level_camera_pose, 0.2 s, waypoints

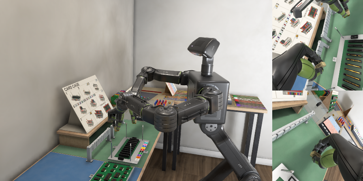R -4 597 1463, 12 99 0, 1 -1 100, 7, tips 16 36 124, 25 58 125, 6 58 125, -10 43 56, -22 42 51. L -100 546 1236, -11 99 -5, 45 1 -89, 7, tips 14 -31 124, 23 -53 126, 6 -53 125, -10 -42 56, -22 -42 50. Base. Camera 702, 0 26 97, 100 -2 0
R499649616512599500501499600007t500500500i500500500m500500500r500500500l500500500 L475637559489599495545501411007t500500500i500500500m500500500r500500500l500500500 B500500500

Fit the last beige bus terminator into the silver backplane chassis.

R499650616512599500501500600000t502518493i498491496m500492496 L475637560489599495545501411000t501482494i498511496m499510495r499500501 B500514514
